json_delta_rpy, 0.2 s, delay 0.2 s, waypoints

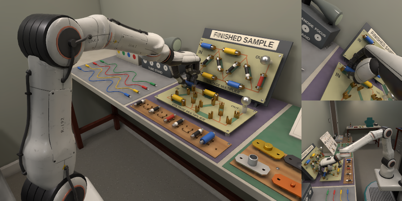R 720 205 37, 30 -6 -95, 95 4 30, 14, tips 21 49 176, 33 84 178, 9 85 178, -15 61 80, -31 60 72. Base. Camera 29 -460 483, 51 71 -49, 79 -61 -5

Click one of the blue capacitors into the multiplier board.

{"arm": {"position": {"x": -1.4, "y": 1.2, "z": -15.0}, "rotation": {"roll": 2.9, "pitch": 0.2, "yaw": 1.0}, "grip": 0.00, "thumb": {"thumb_x": 4.3, "thumb_y": 27.9, "thumb_z": -10.5}, "index": {"index_x": -2.7, "index_y": -16.5, "index_z": -6.1}, "middle": {"middle_x": -1.0, "middle_y": -14.8, "middle_z": -6.9}, "ring": {"ring_x": 0.0, "ring_y": -0.4, "ring_z": 0.5}, "little": {"little_x": 0.7, "little_y": 0.0, "little_z": -0.2}}, "base": {"forward": 0.0, "left": 0.2, "turn_left": 0.1}}
